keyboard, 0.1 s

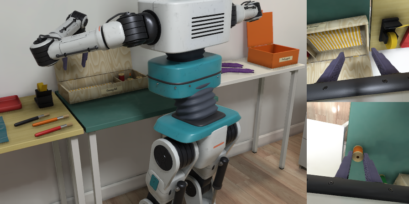R 161 529 1716, -9 98 15, -86 0 -51, 31. L -382 399 1516, -26 87 43, -86 0 -51, 78. Base. Camera 580, -1 36 93, 100 2 0

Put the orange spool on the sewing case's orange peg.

R> a1 r7 x10
